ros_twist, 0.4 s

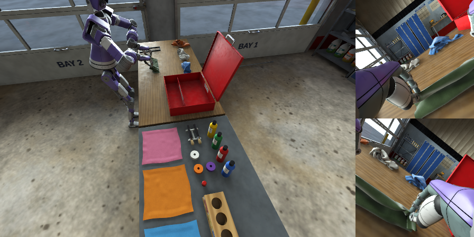R 371 -112 932, 33 -1 -94, 94 0 33, 0, tips 15 43 123, 21 56 125, 3 53 124, -12 51 122. L 371 83 933, 34 0 -94, -94 0 -34, 0, tips 16 -45 122, 22 -57 124, 4 -55 124, -12 -53 121. Base. Camera 408 -1524 1734, 10 64 -76, 98 -18 -2

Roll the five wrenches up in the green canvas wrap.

right_twist: {linear: {x: -0.020, y: -0.001, z: -0.016}, angular: {x: 0.01, y: -0.10, z: 0.00}}
right_gripper: {position: 0.000}
right_thumb: {thumb_x: 0.000, thumb_y: 0.000, thumb_z: 0.000}
right_index: {index_x: 0.000, index_y: 0.000, index_z: 0.000}
right_middle: {middle_x: 0.000, middle_y: 0.000, middle_z: 0.000}
right_ring: {ring_x: 0.000, ring_y: 0.000, ring_z: 0.000}
left_twist: {linear: {x: -0.018, y: 0.000, z: -0.016}, angular: {x: 0.01, y: -0.10, z: 0.00}}
left_gripper: {position: 0.000}
left_thumb: {thumb_x: 0.000, thumb_y: 0.000, thumb_z: 0.000}
left_index: {index_x: 0.000, index_y: 0.000, index_z: 0.000}
left_middle: {middle_x: 0.000, middle_y: 0.000, middle_z: 0.000}
left_ring: {ring_x: 0.000, ring_y: 0.000, ring_z: 0.000}
cmd_vel: {linear: {x: 0.000, y: 0.000}, angular: {z: 0.000}}
